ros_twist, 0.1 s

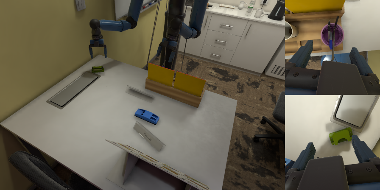R 534 -345 451, 24 17 -95, 51 -86 -2, 94. L 410 127 521, 36 -10 -93, -26 -96 0, 94. Base. Camera 1417 461 1144, -66 -32 -68, -46 89 3

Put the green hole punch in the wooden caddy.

right_twist: {linear: {x: -0.001, y: -0.091, z: -0.055}, angular: {x: -0.03, y: -0.04, z: 0.25}}
right_gripper: {position: 0.094}
left_twist: {linear: {x: 0.000, y: 0.000, z: 0.000}, angular: {x: 0.00, y: 0.00, z: 0.00}}
left_gripper: {position: 0.094}
cmd_vel: {linear: {x: 0.000, y: 0.000}, angular: {z: 0.00}}
